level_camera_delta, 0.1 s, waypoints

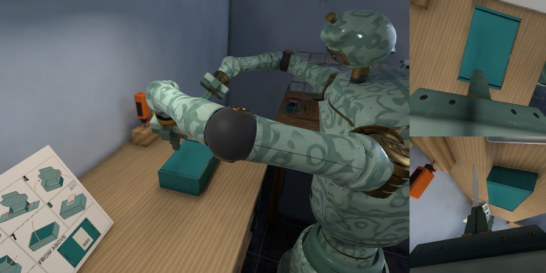R -24 379 930, -62 59 -52, 78 55 -29, 0. L -97 421 682, 6 94 33, 95 4 -30, 0. Base. Camera 576, -1 49 87, 100 1 0

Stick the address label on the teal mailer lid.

R470506371499496498499 L500501499499500501501 B500500500
